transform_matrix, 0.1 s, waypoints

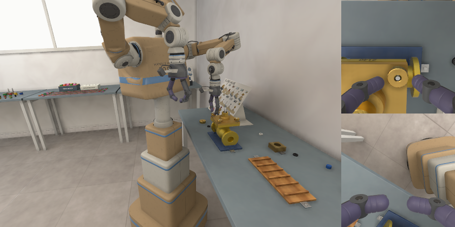R 326 -249 316, 0 0 -100, -97 23 0, 18, tips 0 -18 131, 0 17 131. L 310 101 173, 0 0 -100, -75 67 0, 32, tips 0 25 146, 0 -24 146. Base. Camera 724 -770 504, -61 72 -34, 77 63 -5
right matrix: -0.229 -0.973 0.000 0.326 -0.973 0.229 0.001 -0.249 -0.001 0.000 -1.000 0.316; gripper: 0.018; thumb: 0.000 -0.018 0.131; index: 0.000 0.017 0.131
left matrix: -0.666 -0.746 -0.004 0.310 -0.746 0.666 -0.002 0.101 0.004 0.001 -1.000 0.173; gripper: 0.032; thumb: 0.000 0.025 0.146; index: 0.000 -0.024 0.146
base: 0.000 0.000 0.000

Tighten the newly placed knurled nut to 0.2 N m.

right matrix: -0.229 -0.973 0.001 0.326 -0.973 0.229 0.001 -0.249 -0.001 0.000 -1.000 0.316; thumb: 0.000 -0.019 0.131
left matrix: -0.474 -0.881 -0.004 0.309 -0.881 0.474 -0.002 0.102 0.004 0.003 -1.000 0.158; gripper: 0.022; thumb: 0.000 0.019 0.146; index: 0.000 -0.019 0.146
base: 0.000 0.000 0.001
